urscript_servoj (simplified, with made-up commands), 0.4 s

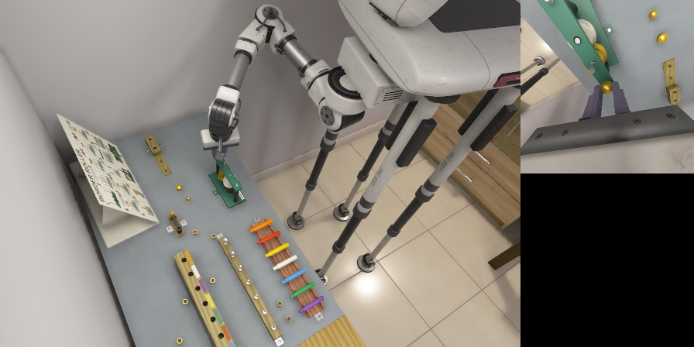R joints 73 104 -94 133 -87 86 -29, 586 -80 122, 0 -17 -99, 100 -3 0, 19. Torso joints 579. Base. Camera 761 652 1056, -25 -54 -81, -95 29 10
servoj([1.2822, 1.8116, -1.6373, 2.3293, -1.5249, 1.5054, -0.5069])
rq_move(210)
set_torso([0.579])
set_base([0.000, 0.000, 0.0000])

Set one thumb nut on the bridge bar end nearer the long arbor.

servoj([1.2800, 1.8079, -1.6457, 2.3287, -1.5327, 1.5019, -0.5053])
rq_move(176)
